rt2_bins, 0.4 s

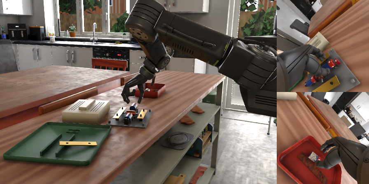R 708 -159 58, 1 0 -100, 88 48 1, 34, tips 13 16 105, 20 63 105, 5 63 105, -8 34 55, -18 33 50. L 537 148 59, -1 2 -100, -86 -51 0, 31, tips 12 -17 104, 19 -61 106, 5 -61 105, -8 -34 55, -18 -33 50. Camera -144 932 346, 62 -75 -23, -76 -64 1

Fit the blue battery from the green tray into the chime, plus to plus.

0 128 128 128 128 128 128 148 128 128 128 128 128 128 128 128 128 128 128 128 128 128 128 128 128 128 128 128 128 224 128 118 128 128 138 128 128 138 128 128 128 128 128 128 128
